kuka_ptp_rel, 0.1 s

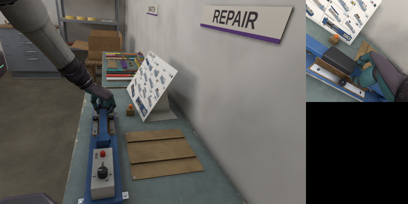R joints 39 72 53 123 37 -53 -69, 485 69 111, 0 0 -100, 100 1 0, 22, tips 16 27 124, 24 64 125, 7 64 126, -10 43 56, -22 42 51. Torso joints 825. Base. Camera 497 -621 511, 25 86 -45, 97 -24 8

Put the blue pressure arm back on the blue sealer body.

PTP_REL {A1 0.01, A2 0.11, A3 -0.08, A4 -0.06, A5 -0.12, A6 0.01, A7 0.01}
GRIP(7.6)
SET_thumb({thumb_x -0.7, thumb_y -13.7, thumb_z 6.3})
SET_index({index_x 2.0, index_y 6.8, index_z 2.3})
SET_middle({middle_x -0.1, middle_y 7.0, middle_z 3.9})
